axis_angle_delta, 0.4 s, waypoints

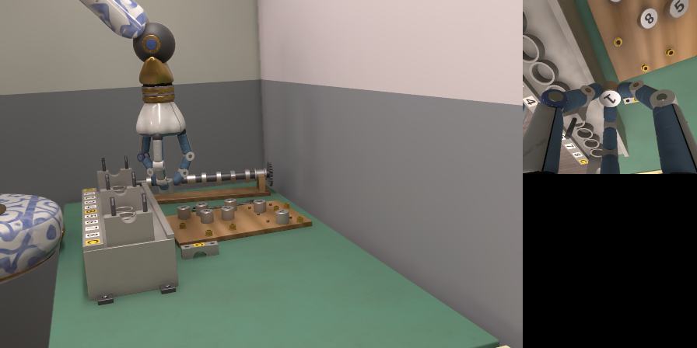R 425 -24 127, 0 3 -100, 66 -75 -2, 23, tips 0 -19 146, 17 9 146, -17 10 146. Base. Camera 306 -1027 353, 29 93 -22, 95 -30 -4

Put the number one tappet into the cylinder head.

position: -4.6 6.2 1.6; rotation: 0.19 -0.02 0.98 11.9; gripper: 0.8; thumb: 0.0 1.0 -0.4; index: -1.4 -0.6 -0.7; middle: 1.2 -0.9 -0.7
